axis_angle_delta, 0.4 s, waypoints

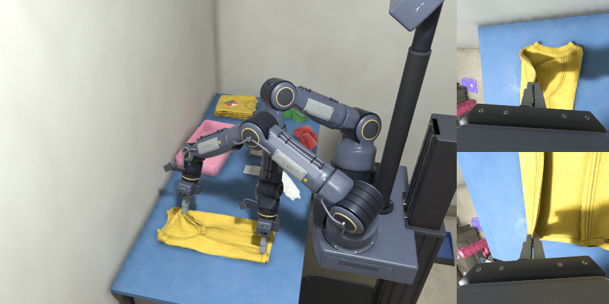R 324 130 47, 1 40 -91, 0 -91 -40, 2. L 624 80 118, 13 34 -93, 0 -94 -34, 2. Base. Camera 163 1032 1159, 23 -76 -60, -96 -27 -3

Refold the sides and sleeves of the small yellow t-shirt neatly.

right position: 0.0 -1.0 -0.6; rotation: 1.00 0.04 0.00 4.7; gripper: 0.0
left position: -0.1 -3.1 -2.2; rotation: 0.91 -0.37 -0.21 4.5; gripper: 0.0
base: 0.0 0.0 0.0
